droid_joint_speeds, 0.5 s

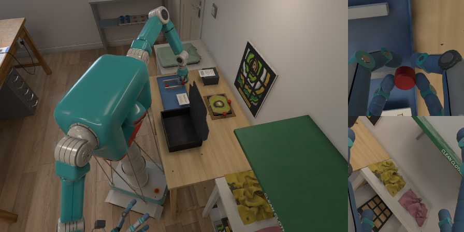R joints 0 38 50 117 -63 87 -126, 338 -414 386, 57 82 -9, 82 -58 -4, 126, tips 0 -73 123, 72 0 123, 0 72 123, -72 0 123. L joints 3 109 -61 110 -92 26 80, 194 603 49, 6 3 -100, 37 93 5, 28, tips 0 15 121, 15 0 120, 0 -26 123, -22 0 123. Torso joints 515. Base. Camera 453 -502 1058, -18 59 -78, 96 29 0

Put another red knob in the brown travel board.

[0.00, 0.00, 0.00, 0.00, 0.00, 0.00, 0.00, 0.00, 0.000, 0.000, 0.000, 0.000, 0.000, 0.000, 0.000, 0.000, 0.000, 0.000, 0.000, 0.000, 0.28, -0.32, 0.28, 0.09, -0.96, 0.55, 0.55, 0.90, 0.000, 0.000, 0.000, 0.000, 0.000, 0.000, 0.000, 0.000, 0.000, 0.000, 0.000, 0.000, 0.000, 0.000, 0.000, 0.000]
